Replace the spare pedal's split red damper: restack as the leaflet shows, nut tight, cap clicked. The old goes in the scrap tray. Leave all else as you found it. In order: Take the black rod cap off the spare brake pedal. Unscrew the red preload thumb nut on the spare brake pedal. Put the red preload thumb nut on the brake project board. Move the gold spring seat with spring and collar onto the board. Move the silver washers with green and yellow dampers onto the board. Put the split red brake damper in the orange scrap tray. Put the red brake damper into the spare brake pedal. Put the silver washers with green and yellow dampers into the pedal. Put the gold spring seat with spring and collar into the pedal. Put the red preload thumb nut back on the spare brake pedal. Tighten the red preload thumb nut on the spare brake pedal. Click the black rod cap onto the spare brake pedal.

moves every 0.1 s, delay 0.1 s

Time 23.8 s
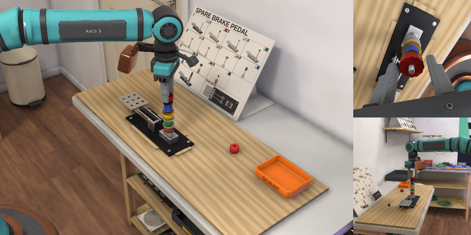C535 R491680533500600500465500406042

R498499499500573499500
R499499499500574499500
R498498500500574499500
R499498500500575500500
R498498500501575500500
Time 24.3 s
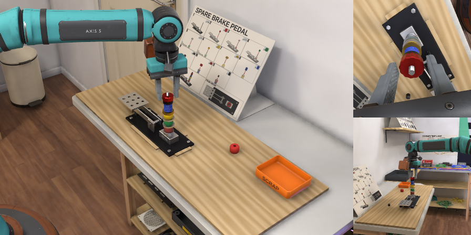C535 R491680533500600499402500479042

R499499500501574499500
R498499499500574499500
R498498500500574499500
R498498500500574500500
R499498500500574500500
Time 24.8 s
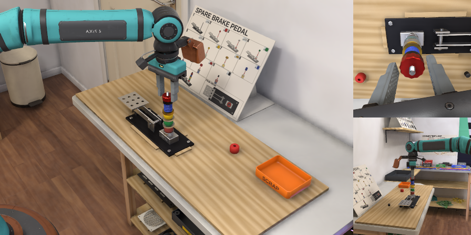C535 R491680533500600500432500573042

R499499500500574500500
R499499500500575500500
R498499500499575499500
R498498499499574500500
R499498500499574500500
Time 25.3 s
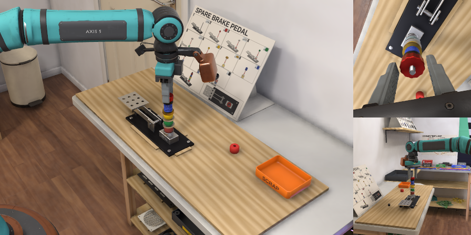C535 R491680533500600500528500596042

R499498500500574500500
R499499500500574500500
R498499500500574500500
R499499499500574500500
R499498499500574500500
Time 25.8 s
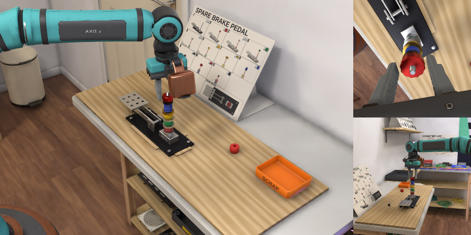C535 R491680533500600500597500525042

R499498499500574500500
R499498500500575500500
R498499500500570500500
R499499500500560500500
R499499500500544500500
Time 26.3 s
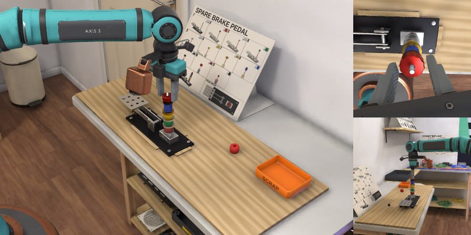C535 R491680533500600500572500430042

R499498500500526500500
hold
hold
hold
hold
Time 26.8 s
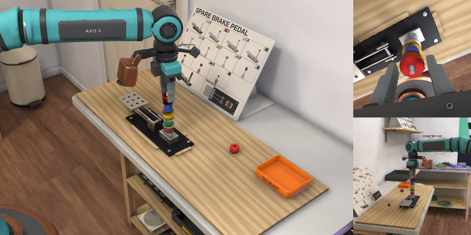C535 R491680533500600499539499408042

R498499499500500500460
R498499499500500500460
R498499499500500500462
hold
R498499500500497500500
R498499500500486500500
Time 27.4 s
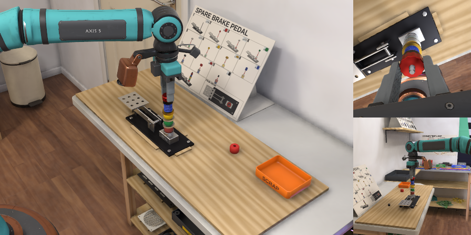C535 R491680533500600499539499408033

R498499500500472500500
R499499500500454500500
R499499499500440500500
R498499499500431500500
R498499500500427500500
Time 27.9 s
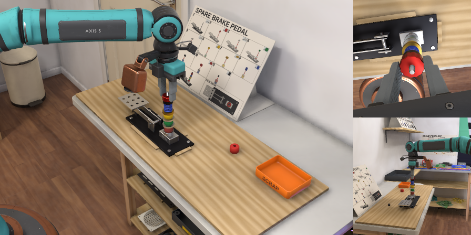C535 R491680533500600500573499432033

R498499500500426500500
R498499500500426500500
R498499500500426500500
R498498500500426500500
R498498500500426500500
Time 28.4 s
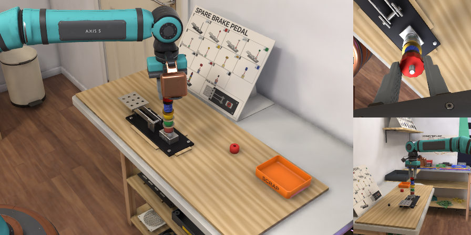C535 R491680533500600500596500527033

R498498500499426500500
R498498500499426500500
R498498499500425500500
R498498499500425501500
R498498499500425501500
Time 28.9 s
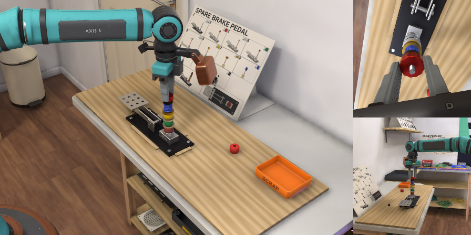C535 R492680533501600500527500596033

R498498499500426500500
R498498499500426500500
R498498499500426500500
R498498499500426500500
R498498499500426500500
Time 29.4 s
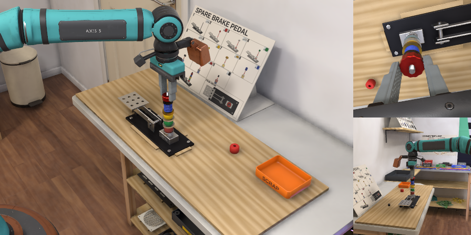C535 R492680533500600500431500572033

R498498499499426500500
R498498499499425500500
R498498499499425500500
R498498499500426500500
R498498499500426500500
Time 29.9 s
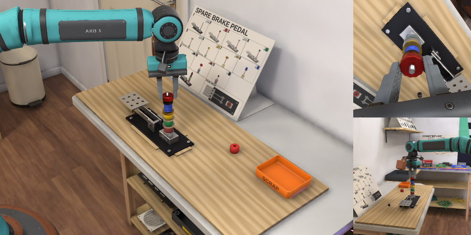C535 R491680533500600500403500478033

R498498499499426500500
R498498499499427500500
R498498499499435500500
R498498499500447500510
R499498499500465500500
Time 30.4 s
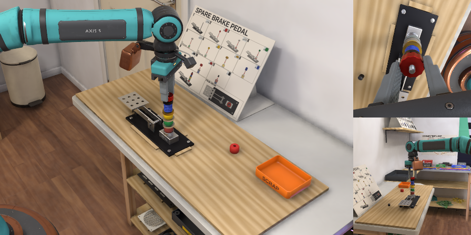C535 R491680533500600500467500406033

hold
R499499500
R499499500499500500500
R498499500499513500500
R498499500500528500500
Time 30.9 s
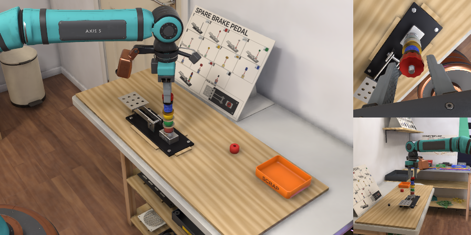C535 R491680533500600500496500400043

R499499500500546500500
R499498499500560500500
R499498499500569500500
R498498499500573499500
R498499500500574499500
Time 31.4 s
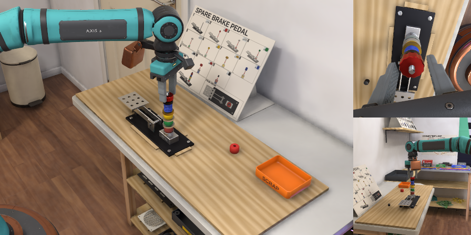C535 R491680533500600500440499420043

R498499500500574499500
R499499500501574499500
R499498499501574499500
R499498499501574499500
R498498500500574500500
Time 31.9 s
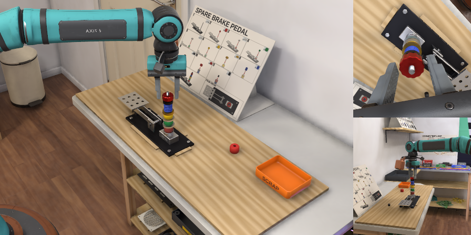C535 R491680533500600500401500510043

R498499500500574500500
R498499500500575500500
R499498500500575499500
R499498500500574499500
R499498500500574499500
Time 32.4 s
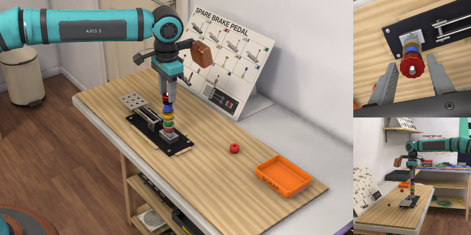C535 R491680533500600500458500591043

R498499500500574500500
R498499500500574500500
R499499500500574500500
R499498500500574500500
R499498499500575500500
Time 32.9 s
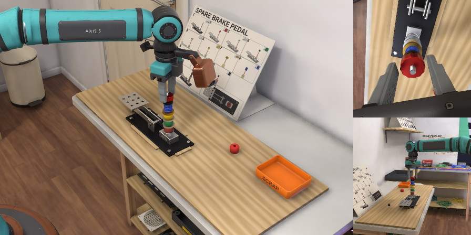C535 R491680533500600500556500583043

R499498499500575500500
R498499499500574500500
R499499500500574500500
R499499500500574501500
R499498500500574501500
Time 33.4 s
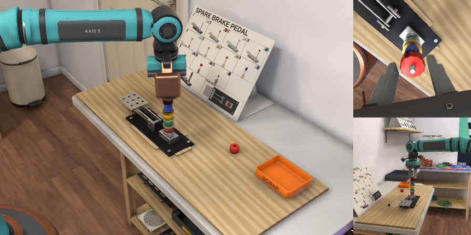C535 R491680532501600500600499494043

R499498500500573501500
R498498500500565500500
R498499500500553500500
R498499499500535500500
hold
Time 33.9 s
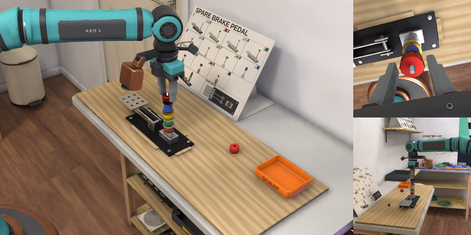C535 R491680533500600500554500416043

hold
R499498500
hold
hold
R499499500500500500460
R499499500500500500460
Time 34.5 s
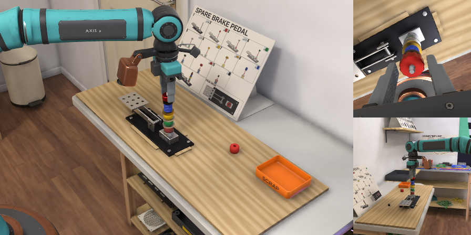C535 R491680533500600500539500408043

R499499499500500500467
hold
R499499499500493500500
R499499500500480500500
R498499500500463500500
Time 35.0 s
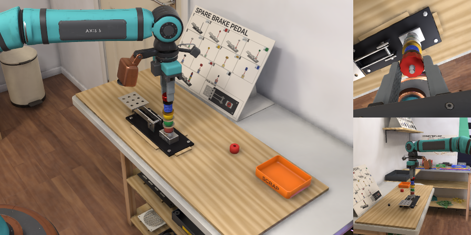C535 R491680533500600500542500409033

R498499500500446500500
R498499500500435500500
R498499500500429500500
R498499500500427500500
R498499500500426500500
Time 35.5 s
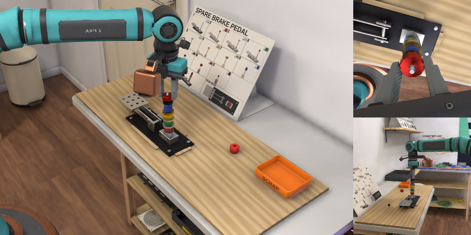C535 R491680533500600500594500466033

R498499500500426500500
R498498500500425500500
R498498500500425500500
R498498500500425500500
R498498500500426500500
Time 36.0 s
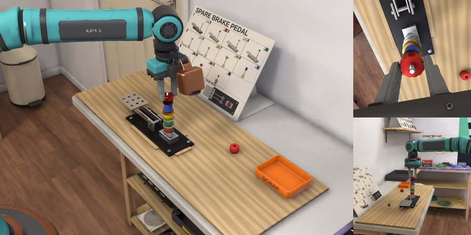C535 R492680533500600500577500563033

R498498500500426500500
R498498499500426500500
R498498499500426500500
R498498499500426500500
R498498499500426500500
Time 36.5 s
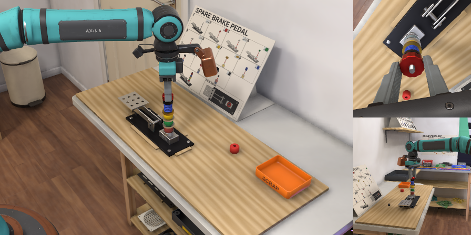C535 R492680533500600500486500599033

R498498499500425500500
R498498499499425500500
R498498499499425500500
R498498499500426500500
R498498499500426500500
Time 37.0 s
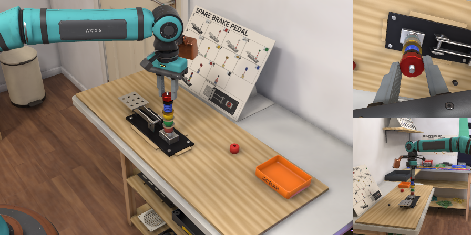C535 R491680533500600500408500538033

R498498499500426500500
R498498499500426500500
R498498499500426500500
R498498499500426500500
R498498499500425500500
